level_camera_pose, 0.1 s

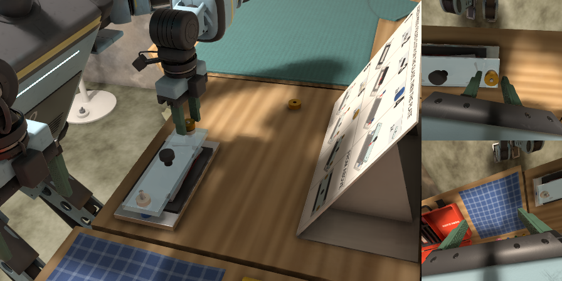R -276 443 448, 0 100 0, 43 0 90, 110. L -99 567 821, 0 100 0, 52 0 85, 43. Camera 635, -6 60 80, 100 9 0
R431611362500600500543500590110 L475642455500600500552500585043

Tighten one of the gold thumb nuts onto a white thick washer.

L475641455500600500507500600043
